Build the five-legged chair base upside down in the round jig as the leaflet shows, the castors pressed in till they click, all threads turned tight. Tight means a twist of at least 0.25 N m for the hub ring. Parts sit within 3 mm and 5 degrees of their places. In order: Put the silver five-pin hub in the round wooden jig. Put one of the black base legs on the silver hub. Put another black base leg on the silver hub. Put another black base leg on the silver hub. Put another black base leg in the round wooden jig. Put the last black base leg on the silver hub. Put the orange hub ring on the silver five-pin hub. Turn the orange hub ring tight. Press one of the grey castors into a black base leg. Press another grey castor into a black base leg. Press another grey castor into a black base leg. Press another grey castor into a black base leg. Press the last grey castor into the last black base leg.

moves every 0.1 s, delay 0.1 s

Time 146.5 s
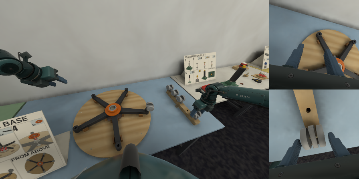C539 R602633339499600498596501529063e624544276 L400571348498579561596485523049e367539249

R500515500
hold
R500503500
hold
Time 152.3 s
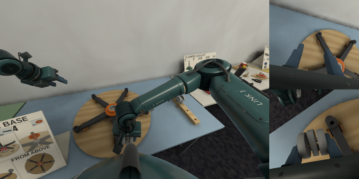C539 R490618293501600500400501495047e558539314 L400572348498579561596485523049e367539249

R475499490500482501500
R478503491500484501500
R483507493500488500500
R491509497500494500500
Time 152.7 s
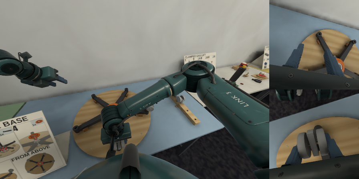C539 R481619290500600500403500474047e550540314 L400572348498579561596485523049e367539249

R498509499
R500505500
R500501500500500500500
hold
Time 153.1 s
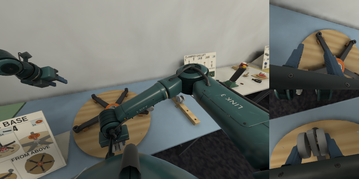C539 R480622289500600500404500471047e547542314 L400572348498579561596485523049e367539249

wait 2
R500501500501499500500
R499503501501499501500
R499504501501500502500
R500505501501500501500
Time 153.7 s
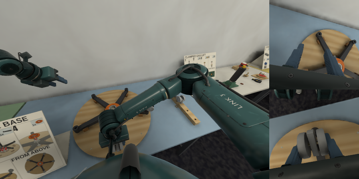C539 R479623289499600501405499470047e547543314 L400572348498579561596485523049e367539249

R500505500
R500505500
R500506500
R500507501
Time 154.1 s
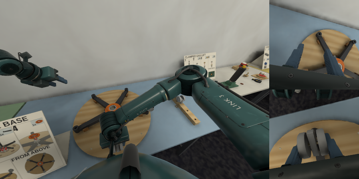C539 R480625289498600501405499470047e546544314 L400572348498579561596485523049e367540249

R500506502
R500505502
R500505502
R500506502
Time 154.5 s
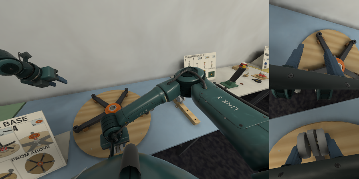C539 R480627289498600501405499470047e546545314 L400572348498579561596485523049e367539249

R500506502
R500506502
R500507502
R500509502
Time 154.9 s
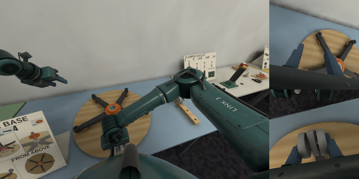C539 R479629289499600500405499470047e546547314 L400572348498579561596485523049e367540249

R500511502
R500500501500500500500
hold
hold
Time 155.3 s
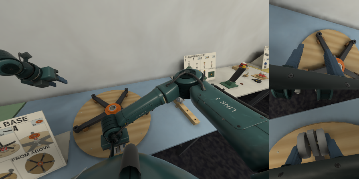C539 R480629289499600500405499470047e546547313 L400572348498579561596485523049e367540248

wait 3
R500498501
R500497501
hold
R500497501
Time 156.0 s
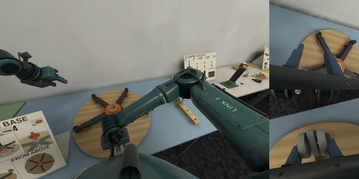C539 R480629289499600500405499470047e546547313 L400572348498579561596485523049e367539248

hold
hold
R500500500500500500500
hold
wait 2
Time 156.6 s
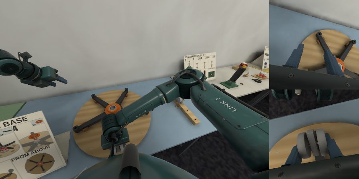C539 R480629289499600499405499470047e546547313 L400572348498579561596485523049e367539248

R500500500501500500515
hold
hold
hold
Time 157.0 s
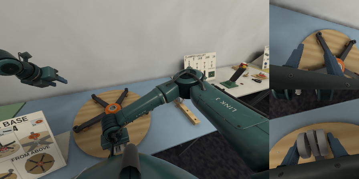C539 R480629289500600499405499470062e546547313 L400572348498579561596485523049e367539249

hold
hold
R500482500502500501500
R501463500502501501500
R504452502500503500500
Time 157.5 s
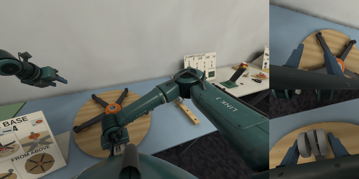C539 R479626289499600500405499469062e546545314 L400572348498579561596485523049e367539248

R508451504498506500500
R515459508497512500500
R521468513497517500510
R523481515496518500500
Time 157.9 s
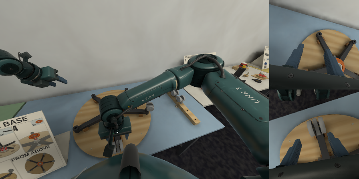C539 R485605292498600499401498483062e557532314 L400572348498579561596485523049e367540249

R523490515496518500500
R523495516496518500500
R523498516496518500500
R523501516496518501500
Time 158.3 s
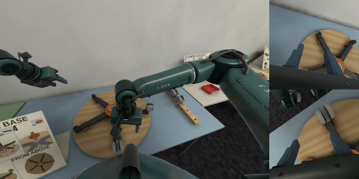C539 R493601298497600494400498507072e568532313 L400572348498579561596485523049e367539249

R523503516496518501500
R522504516496518501500
R522505516497519501500
R522504516497519502500
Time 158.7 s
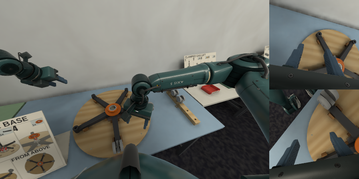C539 R504602306493599489407498538072e584534310 L400572348498579561596485523049e367539249

R522504517497518502500e527501489
R523504517497518502500
R522504517497518502500
R522504516497518503500
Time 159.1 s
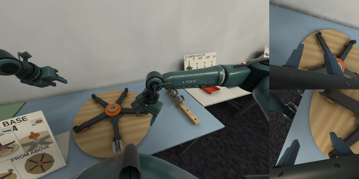C539 R514603313487598487422498562072e595536305 L400571348498579561596485523049e367539249

R522504517498518503500
R522504517498518503500
R522504517498518503500
R521504517498518503500
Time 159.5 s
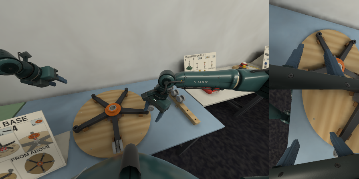C539 R523605321479597488442497581072e605538298 L400571348498579561596485523049e367539249

R522504518498518504500
R521504517498518504500
R522503518499518503500
R522503518499518503500
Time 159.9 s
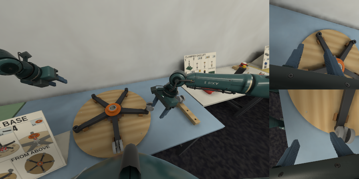C539 R532607328471595491463498593072e610540294 L400571348498579561596485523049e367539249

R522504518499518504500
R522504518500518504500e512502487
R522504519500518504500e511500488
R522503518500518504500
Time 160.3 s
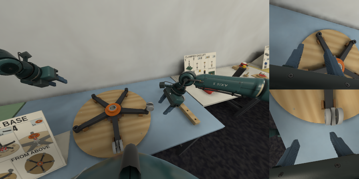C539 R541609335465594499490498599072e616542288 L400571348498579561596485523049e367539249

R523504518500518504500
R523504518500518504500
R522504519501518504500
R523503519501519504500
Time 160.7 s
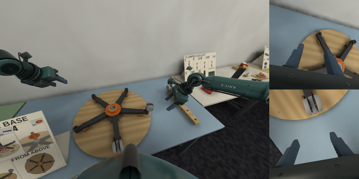C539 R552611345460591510521499598072e621543282 L400572348498579561596485523049e367539249

R523503519501518504500
R523504519502518503500
R523504519502518503500
R524503519502518503500
